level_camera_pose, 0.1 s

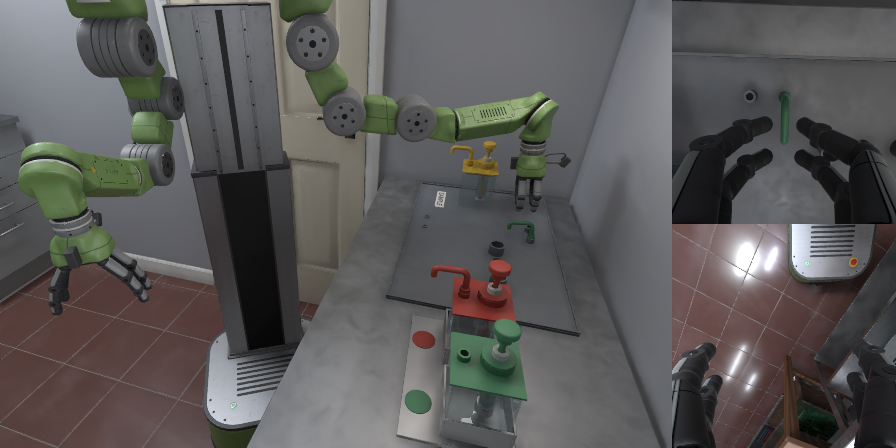R -444 498 572, 0 100 0, 98 0 21, 126, tips 18 -74 147, 18 74 147, -18 74 147, -18 -74 147. L 518 526 970, 11 99 -4, -30 0 -95, 22, tips 18 19 146, 18 -19 146, -18 -19 147, -18 19 147. Base. Camera 1454, -1 52 86, 100 1 0
R389625393500600500598500521126t500500500i500500500m500500500r500500500 L630632493511599496470500405022t500500500i500500500m500500500r500500500 B500500500

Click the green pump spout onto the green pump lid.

Lm500501499
